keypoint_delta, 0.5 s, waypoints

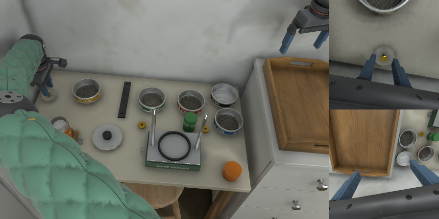R 448 560 680, 0 100 0, -96 0 -28, 110. L -394 880 740, 0 100 0, -8 0 -100, 36. Base. Camera 1709, 5 80 60, 100 -7 0

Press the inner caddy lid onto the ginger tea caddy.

R500500501 L499512500500499500500499500 B500500500
